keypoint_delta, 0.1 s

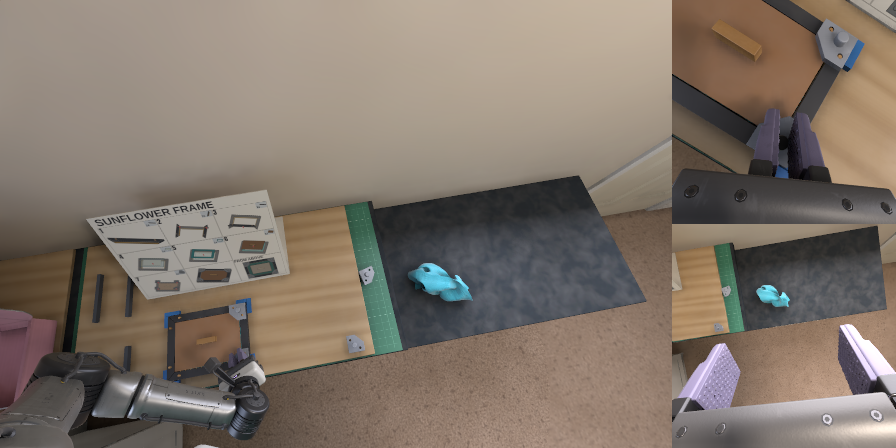R 415 262 -10, -3 84 53, 98 -8 18, 94. L -257 879 -30, -39 70 59, 83 0 56, 12. Base. Head 10 68. Camera 934, 0 93 37, 100 0 0

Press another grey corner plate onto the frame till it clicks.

R501499500500500499500499499 L499501501515502507489502489 B500500500 E499500
